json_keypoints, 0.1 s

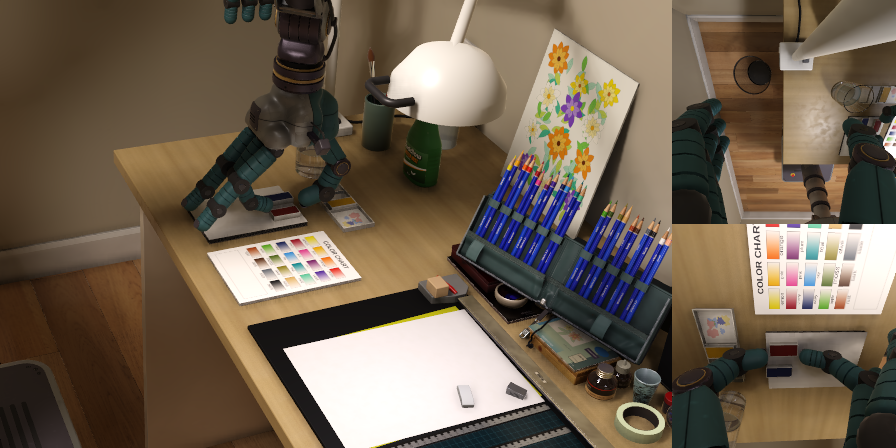R 679 -85 28, -4 0 -100, -100 -1 4, 48, tips 0 -40 208, 37 164 206, 0 37 211, -37 159 211. L 782 247 205, 0 0 -100, 0 -100 0, 202, tips 0 120 232, 37 -117 234, 0 -117 234, -37 -117 234. Camera -16 -1586 1030, 40 75 -53, 90 -43 7
{"right": {"points": [683.7, -85.6, 147.6, 713.1, -84.7, 26.4, 645.0, -85.5, 29.0], "thumb": [0.0, -39.8, 208.2], "index": [36.8, 163.9, 206.5], "middle": [0.0, 36.7, 210.9], "ring": [-36.8, 159.2, 211.1]}, "left": {"points": [782.0, 246.9, 325.0, 781.7, 136.1, 205.1, 781.8, 357.8, 205.0], "thumb": [0.0, 119.6, 231.8], "index": [36.8, -116.9, 234.5], "middle": [0.0, -116.9, 234.5], "ring": [-36.8, -116.9, 234.5]}}

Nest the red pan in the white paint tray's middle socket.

{"right": {"points": [683.4, -85.9, 141.4, 713.2, -85.0, 20.2, 645.1, -85.8, 22.6], "thumb": [0.0, -40.0, 208.3], "index": [36.9, 163.8, 206.8], "middle": [0.0, 36.0, 210.9], "ring": [-36.9, 165.0, 205.5]}, "left": {"points": [781.7, 247.0, 325.2, 781.7, 136.1, 205.2, 781.6, 357.8, 205.1]}}
